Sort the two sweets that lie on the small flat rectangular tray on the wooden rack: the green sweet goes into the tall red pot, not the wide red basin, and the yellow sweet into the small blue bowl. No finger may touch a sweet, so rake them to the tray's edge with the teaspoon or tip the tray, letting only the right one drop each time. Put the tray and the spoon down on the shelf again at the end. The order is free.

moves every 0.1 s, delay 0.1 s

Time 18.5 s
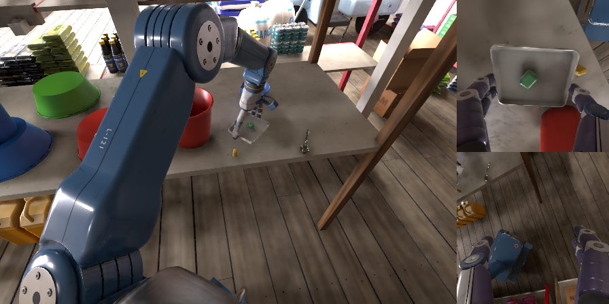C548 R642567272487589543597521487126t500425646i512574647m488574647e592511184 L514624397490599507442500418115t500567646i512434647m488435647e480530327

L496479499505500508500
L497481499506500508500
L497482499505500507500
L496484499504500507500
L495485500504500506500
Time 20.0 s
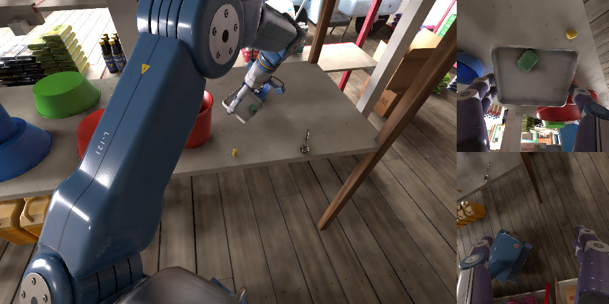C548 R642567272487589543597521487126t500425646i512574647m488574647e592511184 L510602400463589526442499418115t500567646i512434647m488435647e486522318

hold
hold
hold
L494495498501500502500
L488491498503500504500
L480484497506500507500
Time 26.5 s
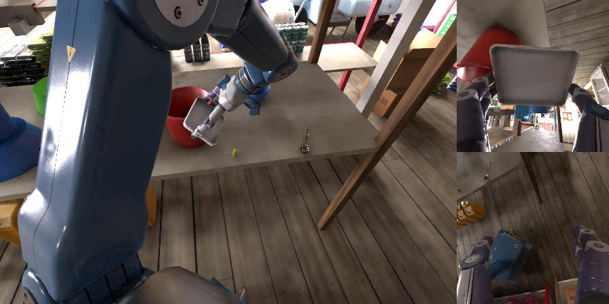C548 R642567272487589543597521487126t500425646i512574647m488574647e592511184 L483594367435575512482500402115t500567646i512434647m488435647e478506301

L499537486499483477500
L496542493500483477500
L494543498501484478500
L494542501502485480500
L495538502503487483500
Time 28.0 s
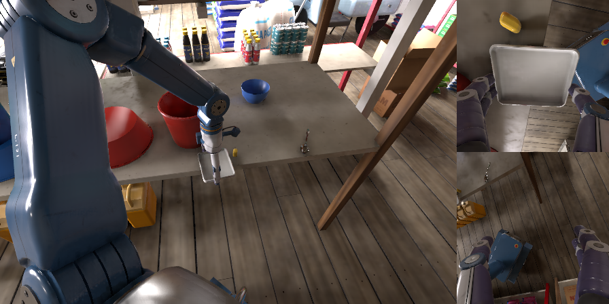C548 R642567272487589543597521487126t500425646i512574647m488574647e592511184 L485636363495600498526499403115t500567646i512434647m488435647e443519324

L498499499
L499500500
L500500501500501500500
L501501501
L503501502500501500500
L504501503501502500500
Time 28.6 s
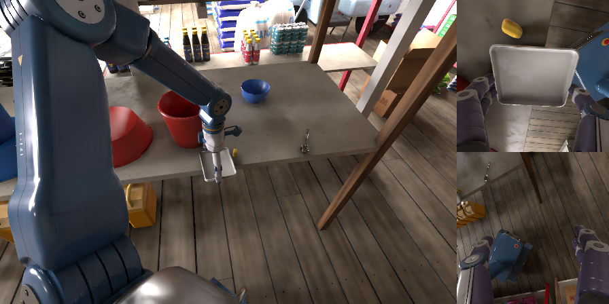C548 R642567272487589543597521487126t500425646i512574647m488574647e592511184 L487637364495600498525499403115t500567646i512434647m488435647e447519324

L506501503501502500500
L508501503500502500500
L511500503500502499500
L512500502500503499500
L512500502500503500500
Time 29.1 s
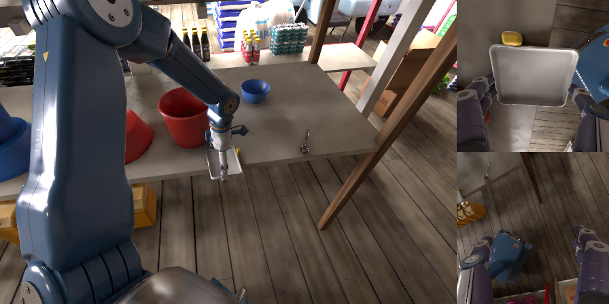C548 R642567272487589543597521487126t500425646i512574647m488574647e592511184 L492637367495600499521500402115t500566646i512434647m488434647e454519324

L512500502499502500500
L512500502499502500500
L510500502500502499500
L506500501500502499500
L503500501
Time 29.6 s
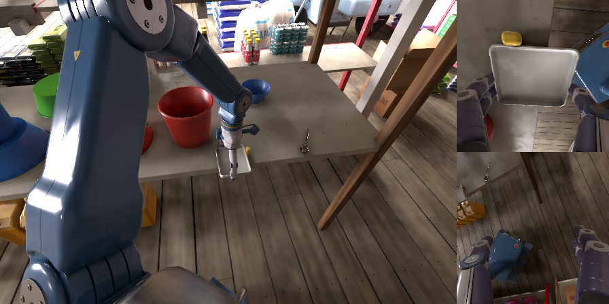C548 R642567272487589543597521487126t500425646i512574647m488574647e592511184 L500637369495600500516501401115t500566646i512434647m488434647e465519323

hold
hold
hold
L499499499
L501499499
L505498500499501501500
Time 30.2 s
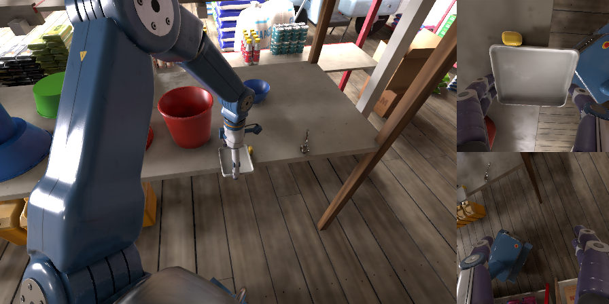C548 R642567272487589543597521487126t500425646i512574647m488574647e592511184 L502637369495600500516500401115t500566646i512434647m488434647e466519323

L509497500
L514497501500501500500
L518497501500501499500
L520498502
L521499501
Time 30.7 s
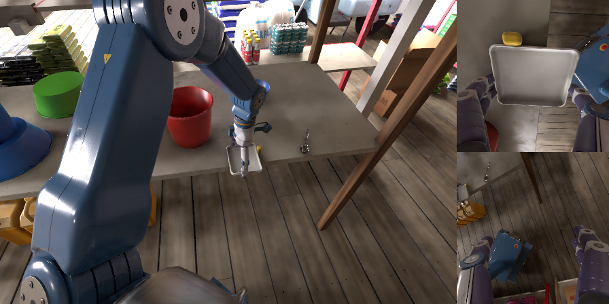C548 R642567272487589543597521487126t500425646i512574647m488574647e592511184 L509637370495600499514500401115t500566646i512434647m488434647e474520321

L521499501
L522499501500501500500
L522498502
L521499502
L522499502
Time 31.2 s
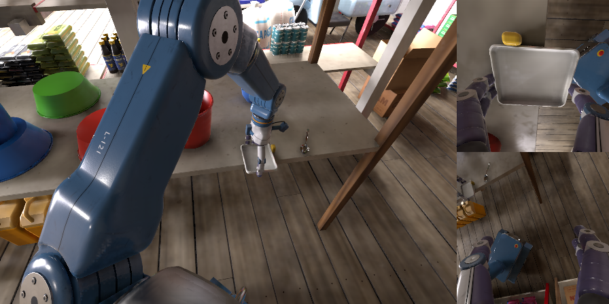C548 R642567272487589543597521487126t500425646i512574647m488574647e592511184 L521637371494600499513500401115t500566646i512434647m488434647e485523319

L521499501
L519498501
L516499500
L514499500
L511499500
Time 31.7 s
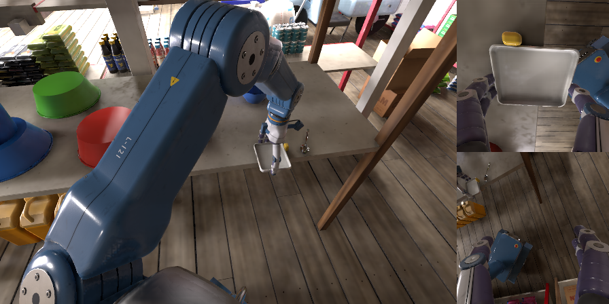C548 R642567272487589543597521487126t500425646i512574647m488574647e592511184 L533637372495600499513500401115t500566646i512434647m488434647e494528318

L508498500
L505498500
L501498499500501499500
L497498499500502499500
L491497501501503500500
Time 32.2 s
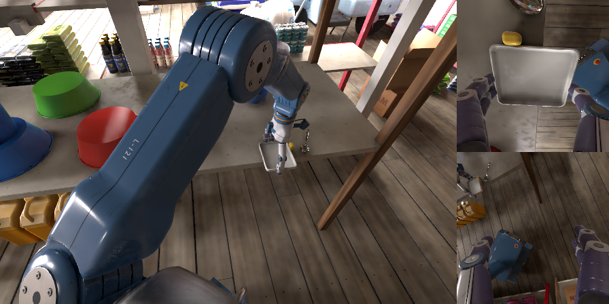C548 R642567272487589543597521487126t500425646i512574647m488574647e592511184 L535636373495600499511499401115t500566646i512434647m488434647e496530318

L486496503501504500500
L482496505500507500500m500514503
L480496509500511500500
L479497513500515500500
L479497517500518500500
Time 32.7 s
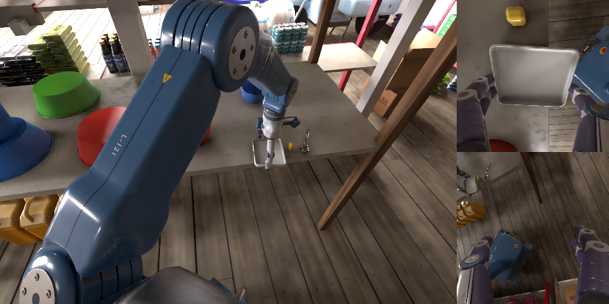C548 R642567272487589543597521487126t500425646i512574647m488574647e592511184 L528635377495600500498500400115t500566646i512434647m488434647e491528320

L480498519500519501500
L481498519501519501500
L482498519501520500500
L483497518501520500500
L485498516500518500500
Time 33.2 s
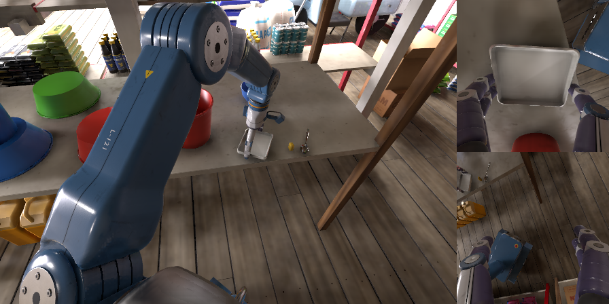C548 R642567272487589543597521487126t500425646i512574647m488574647e592511184 L517635388496600502459500409115t500566646i512434647m488434647e481530327

L487500514500516500500
L490502509501511501500
L493503505501507501500
L496503502
L498504500
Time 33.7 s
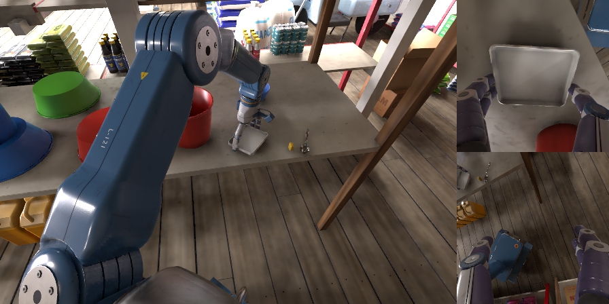C548 R642567272487589543597521487126t500425646i512574647m488574647e592511184 L514636394495600503443499418115t500566646i512434647m488434647e479533330

L499503498
L499502498
L498500498
L498500498500500500500
hold
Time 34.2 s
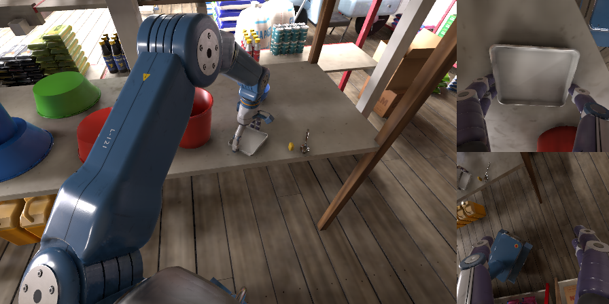C548 R642567272487589543597521487126t500425646i512574647m488574647e592511184 L514637394496600503443500418115t500566646i512434647m488434647e479534330

hold
R496500500500501502500t500511500i500488500m500488500 Lt500493502i500504501m500507502
R493501503500502504500t500512500 Lt500501500i500501500m500500501
R491502506500503506500t500511499i500489499m500489499 Lt500502500i500498500m500498500
R489502507500504507500t500508499i500490499m500490499 Lt500504500i500496500m500496500
R487503508500505508500t500506500i500489500m500489500 L498499499t500505500i500493500m500494499
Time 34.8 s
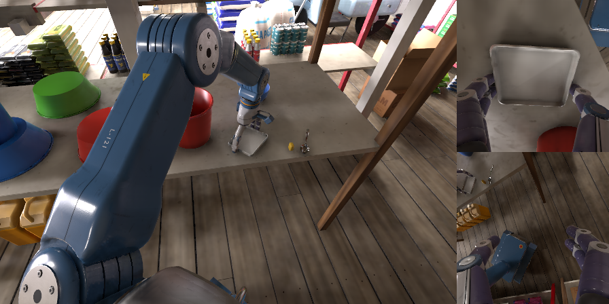C548 R639567275482588543595527484106t500437646i512561647m488561647e592510186 L514637394496600503443500418119t500569646i512433647m488432647e479534330

R486504510500506510500t500506500i500488500m500488500 L498498499t500507500i500493500
R484503513500507512500t500506500i500488500m500488500 L498496499t500504500i500494500
R481504516499508514500t500507500i500488500m500488500 L498493498i500499500m500498500
R477505519499509516500t500508500i500488500m500488500 L499487498500501500500
R475505522499510518500t500509500i500488500m500488500 L501483498500502500500t500495499i500508500m500506500
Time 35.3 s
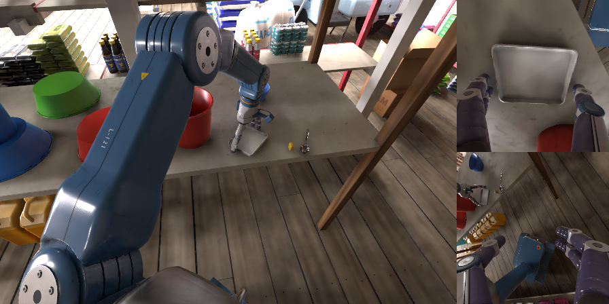C548 R630570283469584545585546472079t500447646i512543647m488543647e592509192 L514636394496600503442500418126t500575646i512425646m488426647e479533330

R473505525498512521500t500509500i500488500m500488500 L506480498501505500500t500488500i500513500m500512500
R472506528497513523500t500509500i500490500m500490500 L511480498501509500500i500512500m500511500
R470507533496515526500t500509500i500495500m500495500 L517481497501513501500t500490500i500511500m500511500
R468508536495516529500t500511500i500496500m500496500 L521482497501516501500t500493500i500511500m500511500
R468508538494517531500t500512500 L523484496501517500500t500494500i500511500m500511500
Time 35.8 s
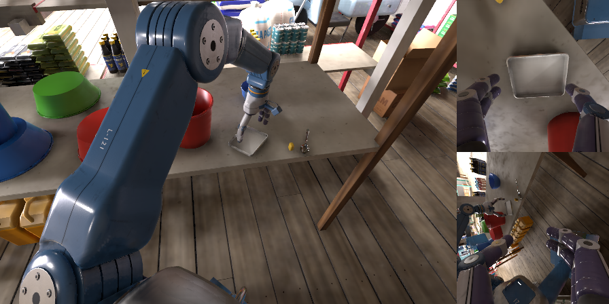C548 R613573302446567551545574450050t500462646i512529647m488529647e592510209 L521625393496600505428500431101t500561646i512442647m488442647e483529326

R468509541493518533500t500506499i500493499m500493499 L524486496501518500500t500495500i500511500m500511500
R469511543491520535500t500504500i500499500m500499500 L524488496501518500500t500494500i500511500m500511500
R472512543490520536500t500508498i500494499m500494499 L524492496501518500500t500493500i500511500m500511500
R475514543490519537500t500502500i500502500m500502500 L524496496501519500500t500492500i500511500m500511500
R477516543490519537500 L525500496501519500500t500491500i500512500m500512500
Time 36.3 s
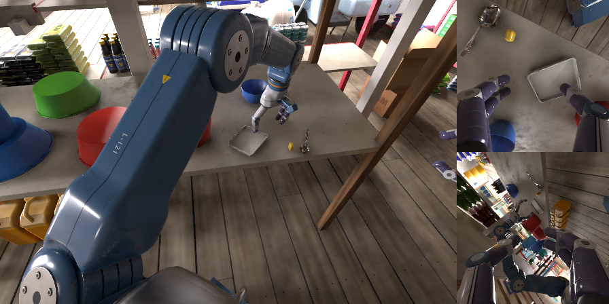C548 R598579326432538563477570432034t500473645i512524646m488524646e591516230 L535620392497600508409501459076t500551646i512459647m488459647e491531322

R480519542489519537500 L525501496502519500500t500491500i500512500m500512500
R483521539489519536500 L524501495502518500500t500491500i500512500m500512500
R486524536489518536500 L524500495502519500500t500491500i500511500m500507500
R489526532489517535500 L524501495501519500500t500489499i500506499m500506499
R492528528490516534500 L525501495501519500500t500488499i500504499m500505499
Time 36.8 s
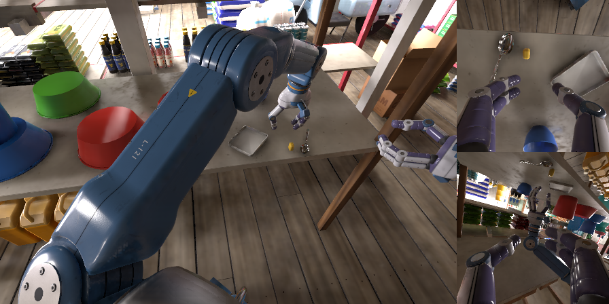C548 R591590347440510579423521439039t500471645i512527646m488527646e587529249 L550621391500599511400501493047t500537646i512475647m488472647e499537321

R493528524491516531500 L524501494501519500500t500487500i500502500m500504500
R494529520492515529500 L523501493501519500500t500498500i500503500m500503500
R495527516493513526500 L520502492501518500500t500496500i500500501m500501500
R496526512494511523500 L516504492501516500500t500496499i500503500m500503500
R497524509495511520500 L513504493501513500500t500490498i500505499m500506499
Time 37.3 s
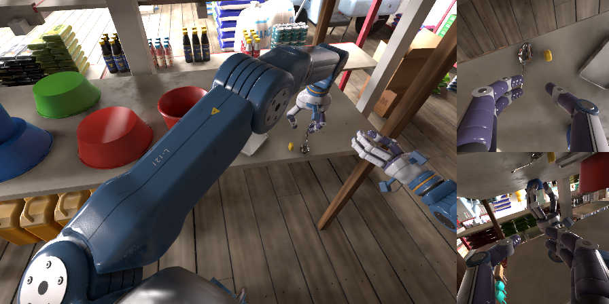C548 R589605358460497591413470461039t500471645i512527646m488527646e582542262 L563623390503599512404499526033t500527646i512477647m488477646e506548320

R497522506496510518500 L506506492501508500500t500498500i500499500m500499500
R497520504496508515500 L499508491500504500500m500498500
R497517502497506513500 L496509492500502499500
R498515501498506511500 L494509492501501499500
R498512501498505509500 L493506492
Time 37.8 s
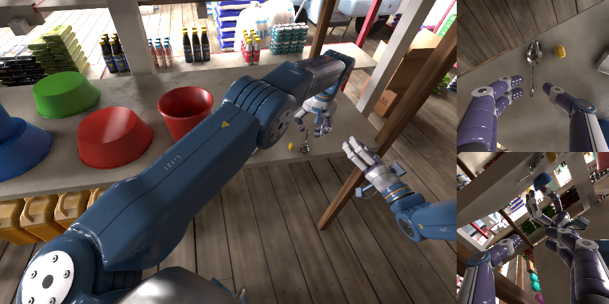C548 R589616361475493597420445475039t500471645i512527646m488527646e578549267 L567627390503599512406499534031t500525645i512476647m488477646e508554321

R498510500498504507500 L493502492
R498508499499504506500 L493501492
R498507499499503505500
R498504499
hold
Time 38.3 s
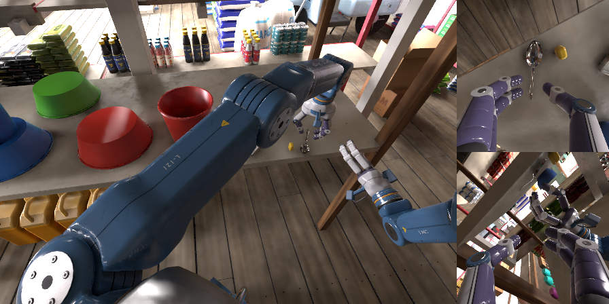C548 R589621362481494598425436481039t500471645i512527646m488527646e577552269 L567628390503599513406499534031t500525645i512476647m488477646e508554321

R499498499500500500500
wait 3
R497498498
R497497497
hold
hold
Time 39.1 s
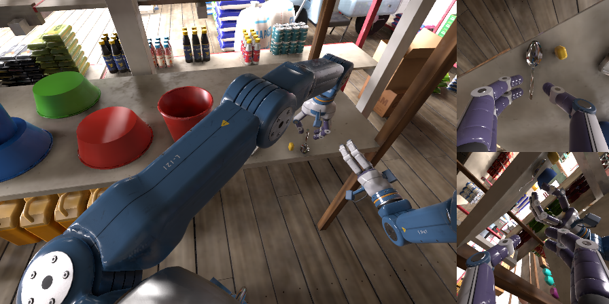C548 R589620362481494598425436481039t500471645i512527646m488527646e576552269 L567628390503599513406499534031t500525645i512476647m488477646e508554321

hold
L494501492
L494504492
L494508492
L493510492
L493511492
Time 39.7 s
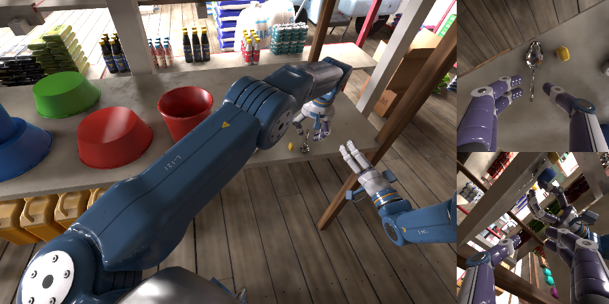C548 R589620362481494598425436481039t500471645i512527646m488527646e576552269 L567632390503599513406499534031t500525645i512476647m488477646e508555321

L493510492
L494509492
L494507493
L494505493
L494502493
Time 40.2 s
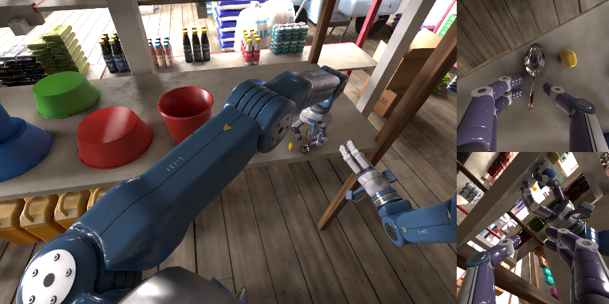C548 R589620362481494598425436481039t500471645i512527646m488527646e576552269 L567636390503599513406499534031t500525645i512476647m488477646e508558322

L494500492
hold
hold
L493500492t500495500i500505500m500504500
hold
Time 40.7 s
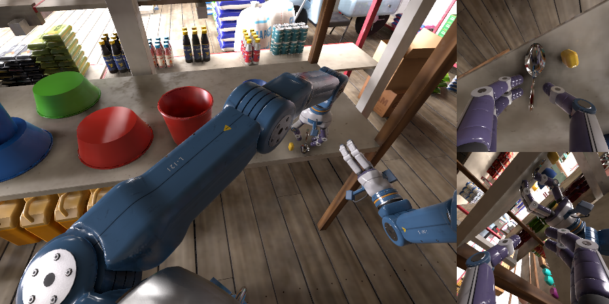C548 R589620362481494598425436481039t500471645i512527646m488527646e576552269 L567637390504599513406499534031t500525645i512477646m488477646e508558322

Lt500495500m500504500
Lt500495500i500505500m500505500
Lt500495500i500505500
Lt500495500m500504500
Lt500495500i500505500m500505500
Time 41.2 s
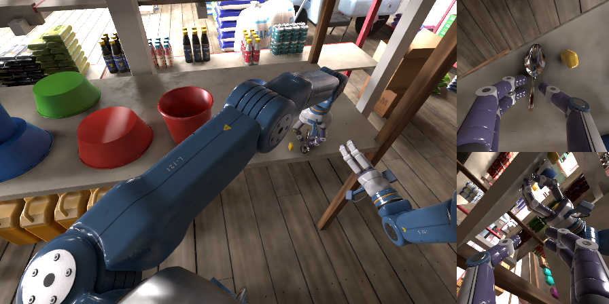C548 R589620362481494598425436481039t500471645i512527646m488527646e576552269 L567637389504599513406499534015t500516645i512484646m488484646e508558322

Lt500495500i500504500
Lt500495500i500504500m500505500
Lt500495500i500504500m500505500
Lt500495500i500504500m500505500
Lt500495500i500504500m500505500
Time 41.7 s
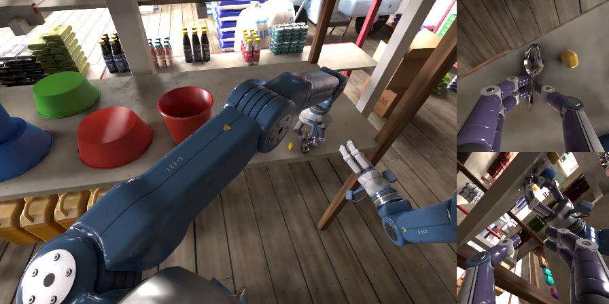C548 R589620362481494598425436481039t500471645i512527646m488527646e576552269 L567637389504599513406499534004t500509646i512488646m488489647e508558322

Lt500500499i500505500m500500499
Lt500497498i500502499m500503498
Lt500492496i500504498m500506497
Lt500488495i500506497m500508497
R498499499 Li500507497m500508497
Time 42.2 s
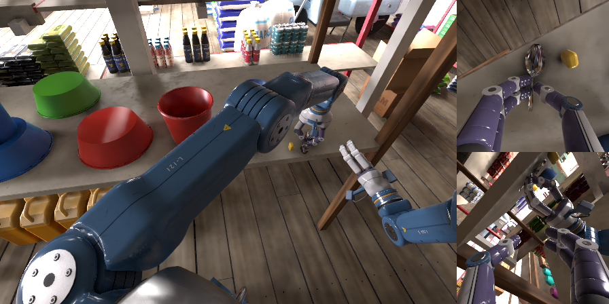C548 R589620362481494598425436481039t500471645i512527646m488527646e576552269 L567637389504599513406499534000t500507645i512490646m488491646e508558322

hold
hold
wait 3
L493502491
hold
hold
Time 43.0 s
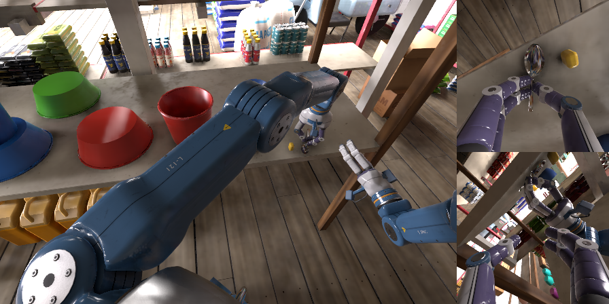C548 R589620362481494598425436481039t500471645i512527646m488527646e576552269 L567637389504599513406499534000t500507645i512490646m488491646e508557322

hold
L493500492
L493498492
L494494492500500500500
L494489493501500499500
L494484493502499499500i500509496m500505499
L495480494502497498500i500505498m500505498
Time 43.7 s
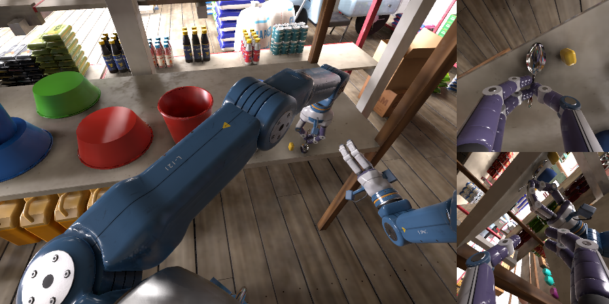C548 R589620362481494598425436481039t500471645i512527646m488527646e576552269 L567633390505599515406500534000t500502643i512493645m488494645e508552320

L498476494501491495500t500495497m500505498
L499479495501489494500
L497489495
hold
hold
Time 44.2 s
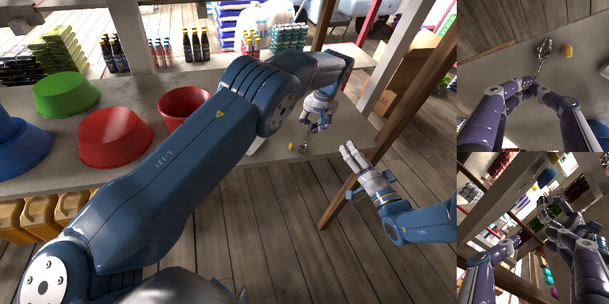C548 R589620362481494598425436481039t500471645i512527646m488527646e576552269 L568623390510598518403505523000t500502643i512494644m488495645e507546319

R499499498 L496500495500500500500t500496498i500502499m500504499
Lt500507504i500491504m500492504
Lt500534510i500475507m500471507
Lt500557507i500448505m500447505
Lt500561500i500443500m500442499
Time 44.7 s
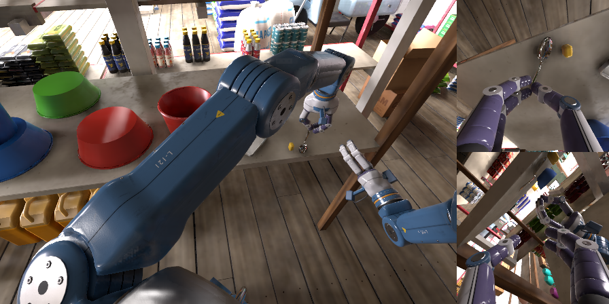C548 R589620362481494598425436481039t500471645i512527646m488527646e576552269 L568623390510598518403505523023t500520650i512480650m488479650e507546319

Lt500541495i500464498
Lt500523493i500476494m500476494
Lt500511496
hold
Lt500495499i500506499m500507499
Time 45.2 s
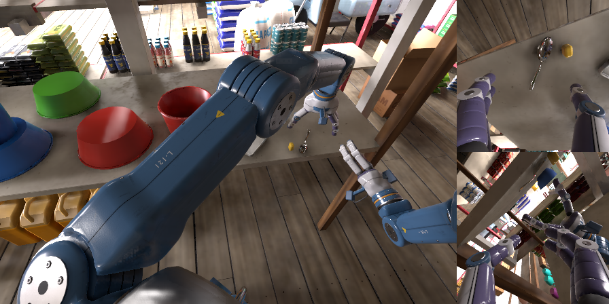C548 R589620362481494598425436481039t500471645i512527646m488527646e576552269 L568623390510598518403505523126t500574646i512428647m488427647e507546319

L495501494t500488500i500511500m500512500
L495502494500501500500i500511500m500511500
L495502494500502500500t500490499i500511499m500511499
L495503494499502501500t500492500i500511500m500511500
L494504494499503501500i500511500m500511500
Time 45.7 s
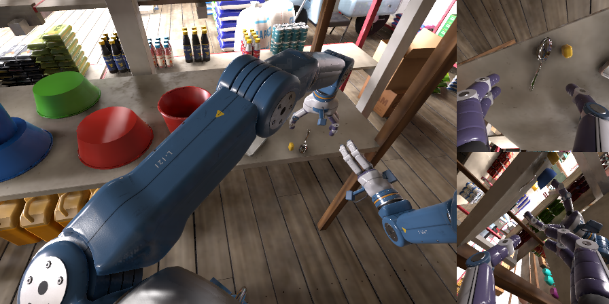C548 R589620362481494598425436481039t500471645i512527646m488527646e576552269 L568624390510598518403505524105t500563646i512440647m488440647e507545319

L493506494499504501500t500494500i500512500m500512500
L494505494499504501500t500493499i500512496m500512496
L494505494499503502500t500492500i500512492m500512492
L494505493499503502500t500492500i500513485m500514485
L494506493499503501500t500491497i500511487m500511487
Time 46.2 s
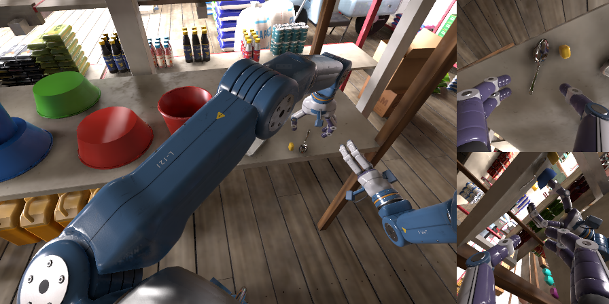C548 R589620362481494598425436481039t500471645i512527646m488527646e576552269 L567626390508598516405503530073t500551646i512461641m488461641e507548320

L493507493499504501500t500491494i500510492m500510492
L493506493499504502500t500491490i500510497m500510497
L493506493499504502500t500488487i500512499m500512499
L493506492499504501500t500489489i500505499m500505499
L493506492499503501500t500491494i500505500m500505500
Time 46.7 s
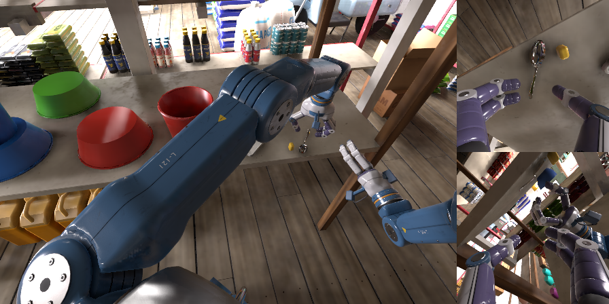C548 R589620362481494598425436481039t500471645i512527646m488527646e576552269 L567629390507599514407501536039t500534634i512478631m488478631e507550320

L493505493499503501500t500494498i500503500m500503500
L493505493499503502500t500495499
L493504492t500495500
L493503492499501501500t500496500
Lt500495499i500502499m500501499
